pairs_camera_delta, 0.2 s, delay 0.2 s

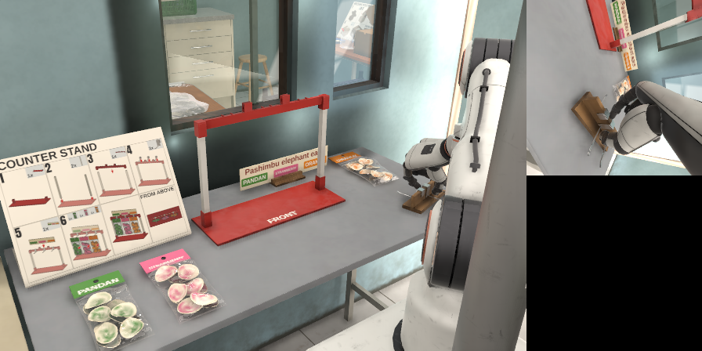R 491 28 1489, 36 55 76, -78 -27 56, 12, tips 30 39 177, 30 93 178, 8 50 103, -13 47 96, -28 48 87. Base. Camera 722, -1 -90 -43

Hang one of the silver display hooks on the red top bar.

position x=+0 y=-1 z=+0 grip=-12 thumb thumb_x=-1 thumb_y=+12 thumb_z=+0 index index_x=+1 index_y=-6 index_z=+0 middle middle_x=+0 middle_y=+0 middle_z=+0 ring ring_x=+0 ring_y=+0 ring_z=-1 little little_x=+1 little_y=+0 little_z=+1 | base forward=+0 left=+0 turn_left=+0.0
